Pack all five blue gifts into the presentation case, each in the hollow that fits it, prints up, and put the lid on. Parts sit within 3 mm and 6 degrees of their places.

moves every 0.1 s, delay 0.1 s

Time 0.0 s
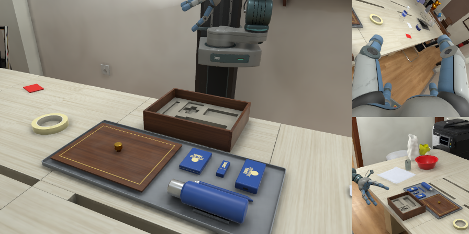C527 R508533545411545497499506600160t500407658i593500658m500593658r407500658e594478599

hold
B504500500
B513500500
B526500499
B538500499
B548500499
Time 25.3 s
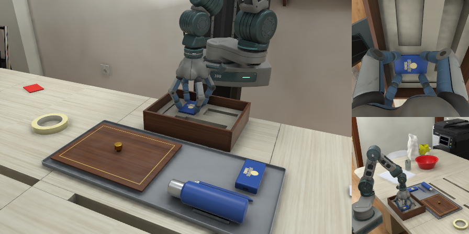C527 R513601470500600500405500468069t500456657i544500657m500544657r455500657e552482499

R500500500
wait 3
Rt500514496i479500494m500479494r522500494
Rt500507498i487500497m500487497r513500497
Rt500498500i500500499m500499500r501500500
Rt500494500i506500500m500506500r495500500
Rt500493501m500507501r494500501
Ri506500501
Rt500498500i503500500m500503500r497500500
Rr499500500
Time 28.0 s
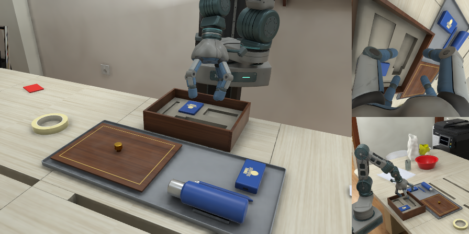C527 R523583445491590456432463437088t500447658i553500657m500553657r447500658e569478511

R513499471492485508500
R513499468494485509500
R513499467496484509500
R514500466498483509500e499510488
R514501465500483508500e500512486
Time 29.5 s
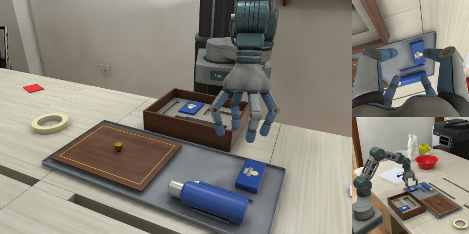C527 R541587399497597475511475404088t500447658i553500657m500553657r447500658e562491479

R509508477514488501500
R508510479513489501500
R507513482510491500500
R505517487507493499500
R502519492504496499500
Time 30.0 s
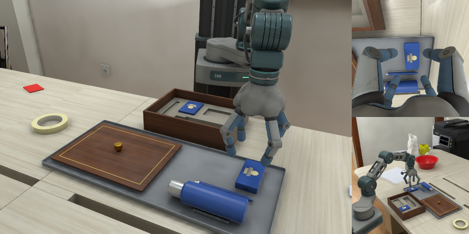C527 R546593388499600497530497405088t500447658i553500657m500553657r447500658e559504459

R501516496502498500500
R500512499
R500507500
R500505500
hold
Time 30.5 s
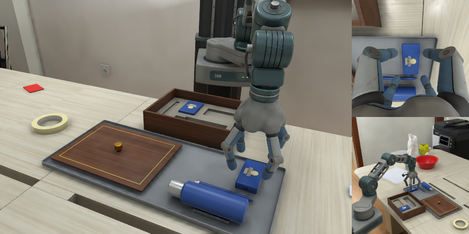C527 R546600387500600500532500405088t500447658i553500657m500553657r447500658e557510454

hold
hold
R500506500t500504500i497500500m500496500r504500500
R500513500t500503500i496500500
R500516500t500508499i488500498m500488498r513500498
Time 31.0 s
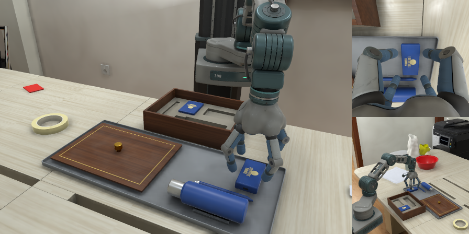C527 R546602387500600500532500405085t500448658i552500657m500552658r448500658e557511454

R500514500t500503499i496500499m500496499r505500499
R500509501t500499500i501500500m500501500r499500500
Rt500497501
Ri504500501r495500501
Rt500505500i496500501m500496501r504500501
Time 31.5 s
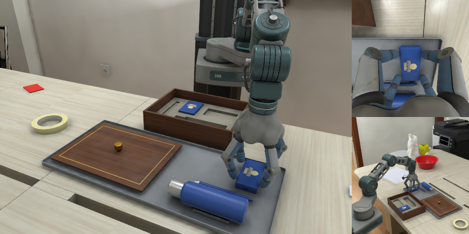C527 R546607387500600500532500405079t500450658i548500657m500549657r452500657e557513452

Rr505500500
Rt500506500m500495500
Rt500503499i496500499m500495499r505500499
Rt500505499i492500498m500491498r509500498
hold
hold
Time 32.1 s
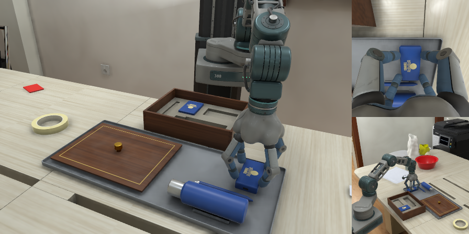C527 R546606387500600500532500405070t500456657i545500657m500545657r456500657e557513452

Rt500505499i492500498m500491498r509500498
Rt500506499i491500498m500491498r509500498
R500502500t500506499i491500498m500491498r510500498
Rt500506499i490500498m500489498r511500498
R500501500t500507498i488500497m500488497r512500497
Rt500508498i487500497m500487497r514500497
R500500500t500509498i486500496m500486496r515500496
R500499500t500510497i485500495m500484495r516500495
R500497500i483500495m500483495r517500495
R499490501t500511497i482500495m500482494r519500494
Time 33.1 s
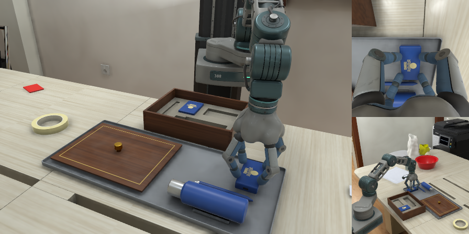C527 R546606387500600500532500405062t500460657i541500657m500541657r460500657e557513453

R499480503t500512496i481500494m500480494r520500493
R499470507500502500500t500513496i479500493m500479493r521500493
R499464511500504500500t500514496i478500493m500478493r522500492
R498466518500509500500e505479520
R496473525500514500500e506478525
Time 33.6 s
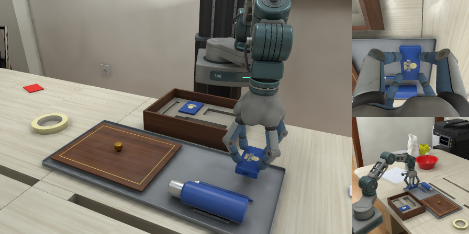C527 R546593391500600500528500404062t500460657i540500657m500541657r460500657e558504459

R496482529500517500500e506479526
R496489530500518500500e506482524
R496495530501518500500
R496498530501519500500
R495500529500519500500
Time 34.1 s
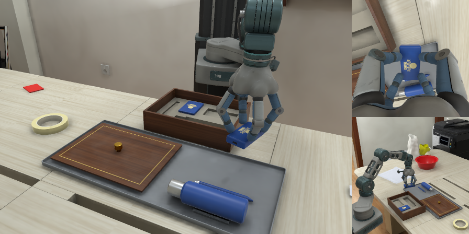C527 R544586406500600499497499400062t500460657i540500657m500541657r460500657e562494472

R495500529500519500500
R496499529501519500500
R496499529501519500500
R496499529500519500500
R496499529500518500500
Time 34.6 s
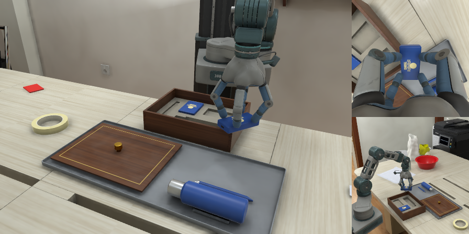C527 R542586420500600499466499406062t500460657i540500657m500541657r460500657e563489481

R496499529501518500500
R496500528501519500500
R496500529500519500500
R496499529500519500500
R495499529501519500500
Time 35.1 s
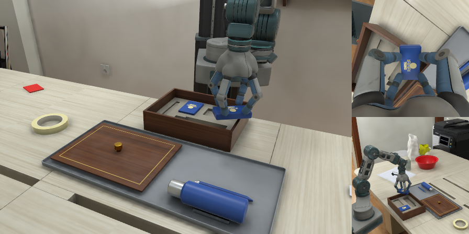C527 R540586437500600499433499426062t500460657i540500657m500541657r460500657e567484495

R495500529501519500500
R496501529500519500500
R496501529500518500500
R496504527500517500500
R497508524501516500500
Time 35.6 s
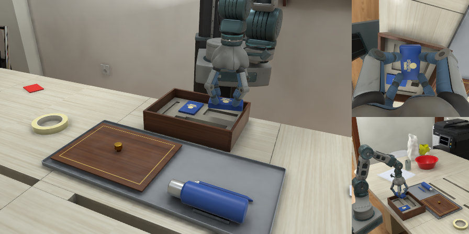C527 R538586450499600499413499450062t500460657i540500657m500541657r460500657e569481503

R497513519501512500500
R498516513501508500500
R499515506
R500513502500501500500
R500509500
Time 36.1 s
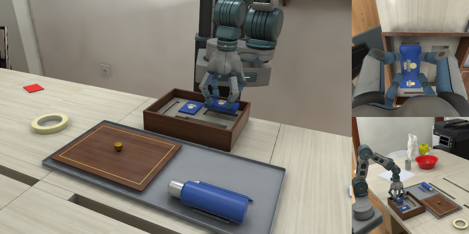C527 R537593459499600500405500467062t500460657i540500657m500541657r460500657e569481504

R500505500
hold
R500500500
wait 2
R499501500
R499503500
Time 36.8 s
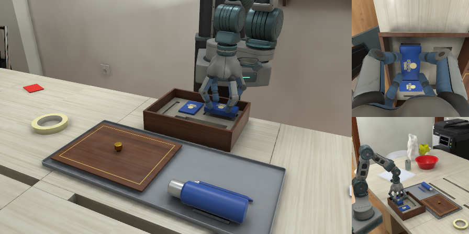C527 R537596459499600500405499467062t500460657i540500657m500541657r460500657e567482502

R499504500
R500504500
R500504500
R500504500
R499504500
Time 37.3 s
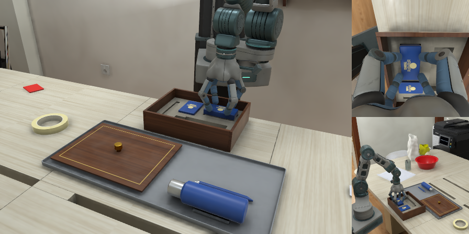C527 R537598459499600500405499467062t500460657i540500657m500541657r460500657e566482501

R500504500
R500505500
R500505500
R500503500
hold
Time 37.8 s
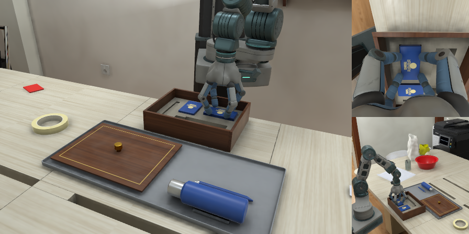C527 R537601459500600500405499467062t500460657i540500657m500541657r460500657e565483499

R500501500500501500500
Re502502502
hold
hold
hold
Rt500512497i481500494m500481494r520500494
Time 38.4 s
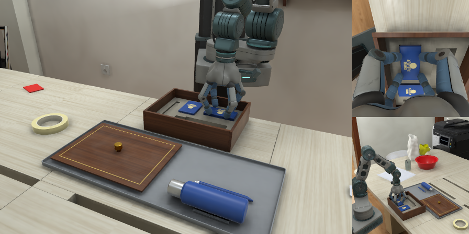C527 R537601459500600500405500468062t500460657i540500657m500541657r460500657e565484500

Rt500504498i491500497m500491497r509500497
Rt500496500i503500500m500503500r497500500
Rt500493501i507500501m500507501r493500501
Rt500492501i508500501m500508501r492500501
Rt500495501i508500501m500508501r492500501
Rt500499500i504500500
Ri501500500m500501500r499500500
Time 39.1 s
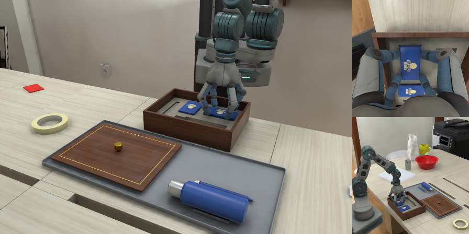C527 R537601459499600500405499468076t500452657i547500658m500547658r453500658e565484500

R500495500t500494500i505500500m500505500r495500500
R500485500t500494500
R499475495497500500500
R498468486492500501500
R497470477487500501500
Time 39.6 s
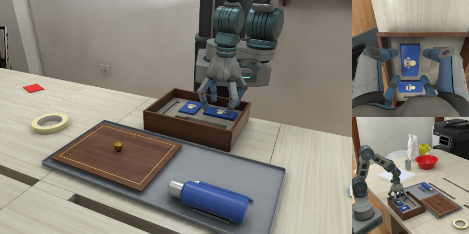C527 R536594458499600497405498468087t500447657i553500658m500553658r447500658e569481505

R496480471483500502500
R495489467481500502500
R495494465481500502500
R495496463481500502500
R494498461480500502500
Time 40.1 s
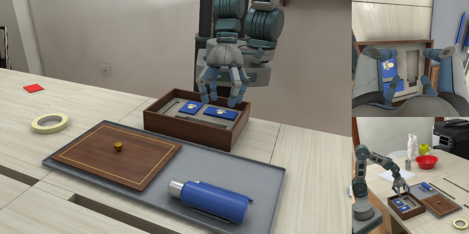C527 R534586442496595470405486470088t500446657i553500658m500553658r447500658e570480509

R494498456481500502500
R493498450484500502500
R493499446488500502500
R493501444492500501500
R493502443497500501500e487517464
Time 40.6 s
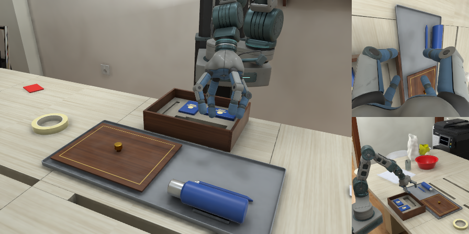C527 R530584417492582444406475476088t500446657i553500658m500553658r447500658e564483500

R492503443501500502500e490520462
R493505443506501504500
R493507443510502505500
R493509444512502505500
R494510448512502504500
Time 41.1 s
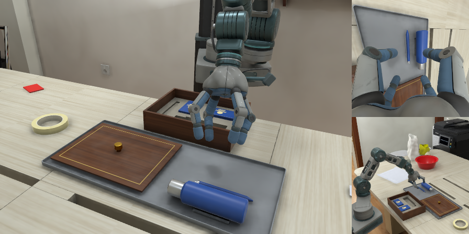C527 R526586388488585449407472476088t500446657i553500658m500553658r447500658e558493478

R494512457510502504500
R495514468506501503500
R497514480503500502500
R497513489
R498511495
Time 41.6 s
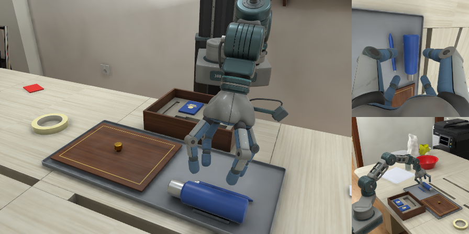C527 R523592368482591464408471473088t500446657i553500658m500553658r447500658e554508457

R499507497
R499504499
hold
hold
hold
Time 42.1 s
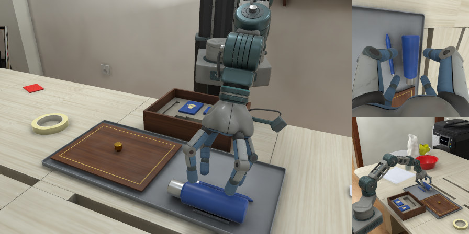C527 R522596367482591463408471473088t500446657i553500658m500553658r447500658e553511455

R499507497
R498514494i499500500m500499500r501500500
R497517492t500506500i491500499m500491499r509500499
R498515493t500503500i497500500m500497500r503500500
R498514495t500508499i489500498m500488498r512500498
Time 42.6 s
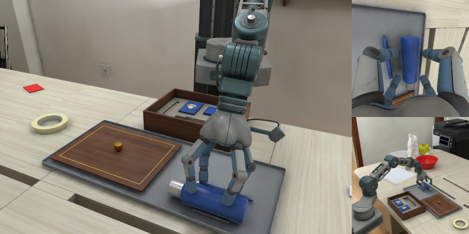C527 R521601364482591464408471473081t500449657i549500657m500550657r451500657e551514453

R498512496t500499500i502500500m500502500r498500500
R498507497
R500503499500500499500i505500501m500506501r494500501
Rt500499500i503500501
Rt500505500i496500500m500496500r505500500
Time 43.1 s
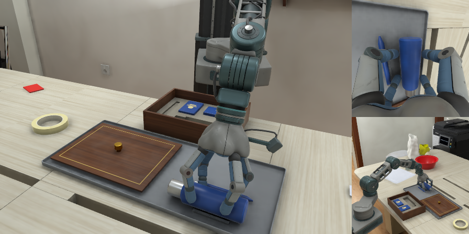C527 R520606363482591463408471473082t500449657i550500657m500550658r450500657e550518450

Ri495500500r505500500
Rt500505500i495500500m500495500r505500500
Rt500505500i495500500m500495500r505500500
Rt500501500i499500500m500499500r501500500
Rt500508498i487500497m500487497r513500497
Rt500515495i475500492m500475492r524500492
Rt500521493i468500488m500468488r532500488
Rt500519494i469500489
Rm500470489r530500489
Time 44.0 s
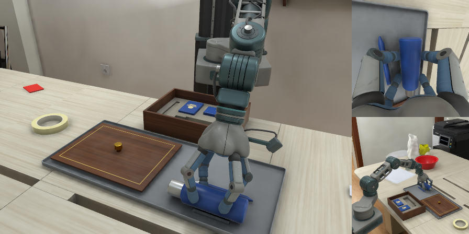C527 R520606363482591463408472473068t500457656i544500657m500544657r457500657e550518450

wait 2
R499490501
R499480503
R500470507
R501464511
R500464519
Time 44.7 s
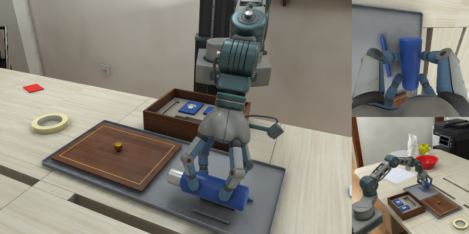C527 R520595365482591463408471473068t500457656i544500657m500544657r457500657e551511454

R500469529e510475526
R500480541e512473533
R501489549
R499496554
R499499555
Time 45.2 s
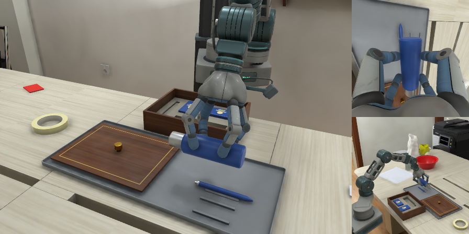C527 R520585387482591463408471473068t500457656i544500657m500544657r457500657e557496472

R500500555504501499500
R500499555506500498500
R499499554509500496500
R499499554512500494500
R498500553514500493500
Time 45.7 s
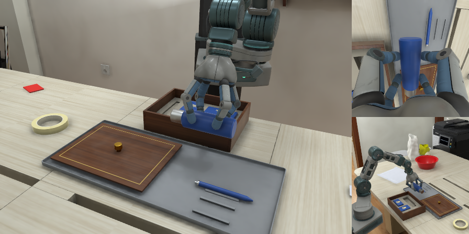C527 R521585413486595471407477471068t500457656i544500657m500544657r457500657e560488486

R498501553515500493500
R499504549514500494500
R499508542513500495500
R499514530510500496500
R498518518506501497500
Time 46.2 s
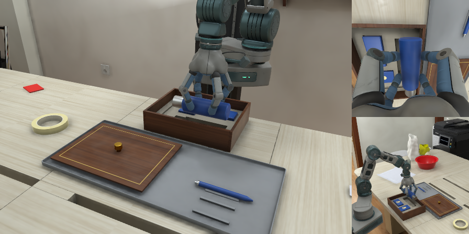C527 R521588439497600493406495468068t500457656i544500657m500544657r457500657e559484493

R499517508
R500513502501500500500
R500509500
R500505499
R500502500
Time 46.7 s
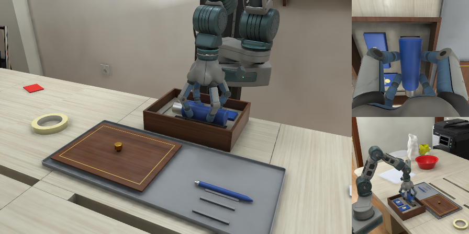C527 R521595442498600497405497468068t500457656i544500657m500544657r457500657e556486490

R500500500
hold
hold
R500501500
R500503500
R499505501
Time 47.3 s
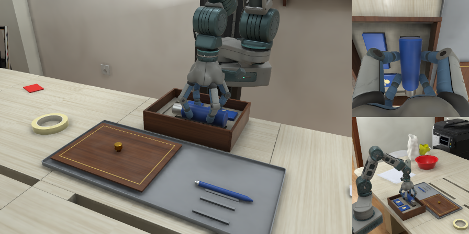C527 R521596442498600497405497468068t500457656i544500657m500544657r457500657e556486490

R499505501
R499505500
R500505500e500506498
R500505500
R501505500
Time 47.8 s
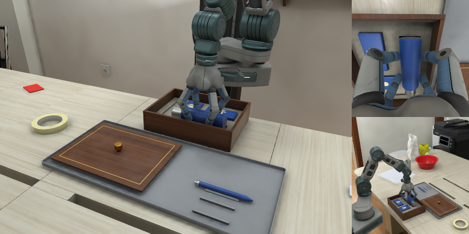C527 R521599442499600497405498468068t500457656i544500657m500544657r457500657e555487488

R500505500
R500505500
R500505500
R500505500
R500504500
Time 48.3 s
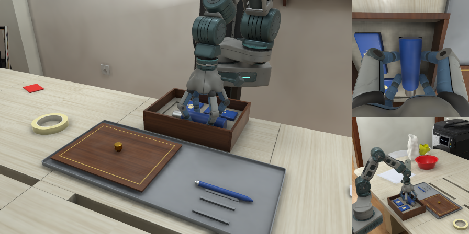C527 R521602442498600497405497468068t500457656i544500657m500544657r457500657e554489487

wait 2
Rt500509498i484500496m500484496r515500496
Rt500501500i501500500m500501500r501500500
Rt500498500i502500500m500502500r498500500
Rt500498500i502500500m500502500r498500500
hold
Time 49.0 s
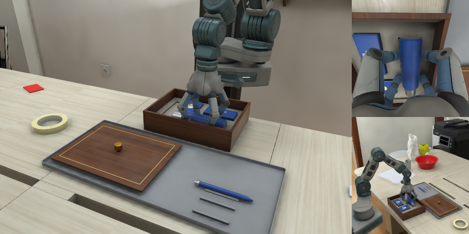C527 R521602442498600497405497468072t500455657i547500657m500546657r456500657e554489487

hold
R500496500t500499500r498500500
R500487500
R501476497497500500500t500510501i489500500m500489500r510500501
R502469491492500501500
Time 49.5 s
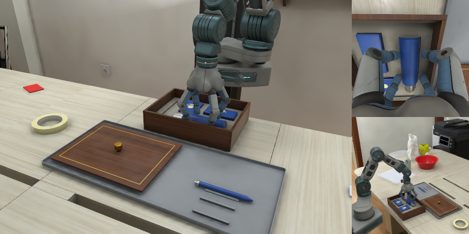C527 R521599442498600496405497468073t500454657i547500657m500547657r454500657e555488488

R502471484488500502500t500511500i489500500m500489500r511500500
R502479479484500502500t500512500i489500500m500489500r512500500
R503488476482500503500t500512500i489500500m500489500r512500500
R503493475481500503500t500512500i489500500m500489500r512500500
R504496473481500503500t500512500i488500500m500488500r512500500
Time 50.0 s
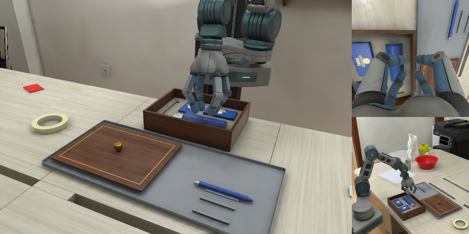C527 R522587430493594468406483471033t500476658i527500657m500527657r474500658e561483498

R503497470481500503500t500505500i488500500m500488500r511500500
R504497463482500502500t500505500i493500500m500495500r505500500
R505498456484500501500t500503500i495500500m500495500r504500500
R505500449490500501500t500505498i495500497m500494497r506500497
R506503446498499499500t500511494i484500491m500483491r518500491
